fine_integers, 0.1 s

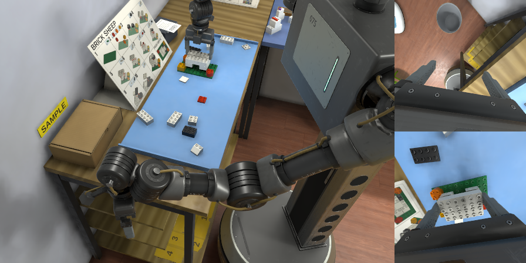R 307 -570 77, 0 0 -100, -88 47 0, 94. L 638 162 112, 0 0 -100, 0 -100 0, 110. Base. Camera 562 614 927, -14 -65 -75, -98 18 3
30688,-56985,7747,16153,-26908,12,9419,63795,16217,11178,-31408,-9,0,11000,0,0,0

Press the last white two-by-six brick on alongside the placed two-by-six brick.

30481,-56959,7721,16154,-26919,32,8420,63806,16232,11177,-31410,-9,1,11000,0,0,1
